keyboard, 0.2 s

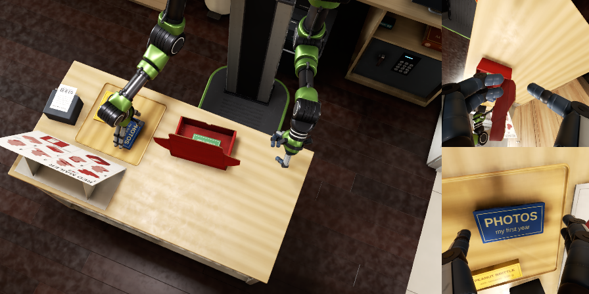R -359 1727 667, -4 99 -15, -42 -15 -90, 126, tips 0 -84 140, 12 82 142, -12 83 142. L 222 1553 512, -39 92 -4, 10 0 -100, 35, tips 0 26 130, 12 -25 130, -12 -25 130. Base. Camera 2548, 1 95 32, 100 -1 0

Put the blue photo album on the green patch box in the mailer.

R> f13 i4 l1
